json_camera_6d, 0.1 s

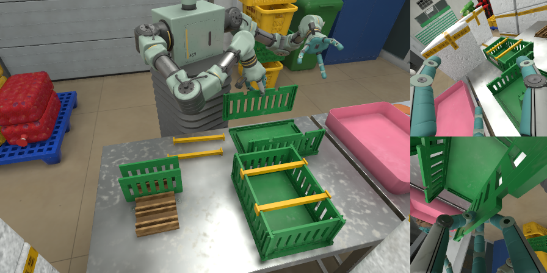R 236 -187 1023, 43 61 66, -21 -64 74, 1, tips 0 -13 145, 6 5 144, -4 5 145. L 454 -293 952, -6 85 -52, -100 -5 4, 142, tips 0 82 147, 71 -41 147, -71 -41 147. Base. Camera 776, -1 -75 -67
{"right": {"position": [0.236, -0.187, 1.023], "rotation": [-0.877, 0.457, 0.148, -0.210, -0.643, 0.737], "gripper": 0.001, "thumb": [0.000, -0.013, 0.145], "index": [0.006, 0.005, 0.144], "middle": [-0.004, 0.005, 0.145]}, "left": {"position": [0.454, -0.293, 0.952], "rotation": [-0.006, -0.523, -0.852, -0.998, -0.052, 0.039], "gripper": 0.142, "thumb": [0.000, 0.082, 0.147], "index": [0.071, -0.041, 0.147], "middle": [-0.071, -0.041, 0.147]}, "base": [0.000, 0.000, 0.000]}

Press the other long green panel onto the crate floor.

{"right": {"position": [0.274, -0.187, 1.080], "rotation": [-0.875, 0.461, 0.151, -0.211, -0.642, 0.737], "gripper": 0.042, "thumb": [0.000, 0.019, 0.122], "index": [-0.028, -0.016, 0.108], "middle": [0.031, -0.018, 0.105]}, "left": {"position": [0.453, -0.293, 0.952], "rotation": [-0.007, -0.523, -0.853, -0.998, -0.052, 0.040], "gripper": 0.142, "thumb": [0.000, 0.082, 0.147], "index": [0.071, -0.041, 0.147], "middle": [-0.071, -0.041, 0.147]}, "base": [0.000, 0.000, 0.000]}
